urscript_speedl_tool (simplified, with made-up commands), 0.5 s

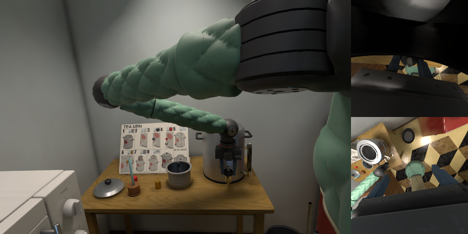R 552 -109 834, 0 100 0, 97 0 -26, 110. L 204 485 800, 0 100 0, 97 0 -25, 41. Base. Camera 595, -2 25 97, 100 8 0

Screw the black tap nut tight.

right: speedl(in_tool([0.000, 0.000, 0.000, 0.00, 0.00, 0.00]), a=5)
right: rq_move(0)
left: speedl(in_tool([0.000, -0.001, 0.000, -0.01, 0.01, 2.01]), a=5)
left: rq_move(183)
set_base([0.000, 0.000, 0.000])
